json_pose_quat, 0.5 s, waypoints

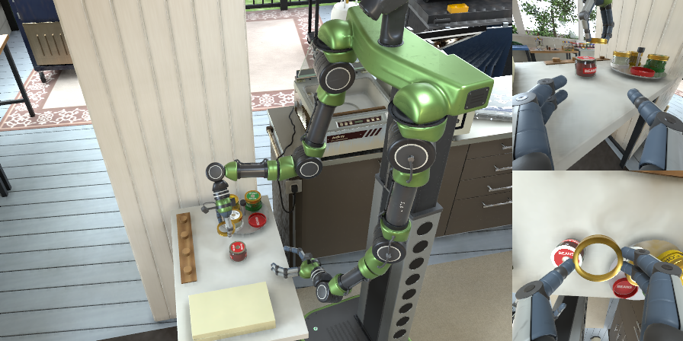R 495 -260 975, 0 -1 -100, 2 -100 1, 63, tips 0 -40 145, 12 40 146, -12 39 147. L 332 -93 898, 68 -74 -1, -74 -68 -2, 88, tips 0 53 145, 12 -52 147, -12 -52 147. Base. Camera 764 1060 2336, -23 -74 -63, -94 33 -5
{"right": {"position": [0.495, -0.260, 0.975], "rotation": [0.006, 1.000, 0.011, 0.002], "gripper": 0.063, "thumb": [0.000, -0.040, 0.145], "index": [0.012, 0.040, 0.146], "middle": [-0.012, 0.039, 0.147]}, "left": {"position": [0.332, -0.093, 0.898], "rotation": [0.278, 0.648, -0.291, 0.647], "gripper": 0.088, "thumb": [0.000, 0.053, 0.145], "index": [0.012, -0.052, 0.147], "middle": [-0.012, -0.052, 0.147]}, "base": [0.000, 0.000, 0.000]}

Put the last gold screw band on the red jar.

{"right": {"position": [0.473, -0.192, 0.958], "rotation": [0.002, 0.974, 0.226, -0.002], "gripper": 0.048, "thumb": [0.000, -0.010, 0.136], "index": [0.012, 0.013, 0.140], "middle": [-0.012, 0.013, 0.141]}, "left": {"position": [0.331, -0.093, 0.898], "middle": [-0.012, -0.053, 0.147]}}
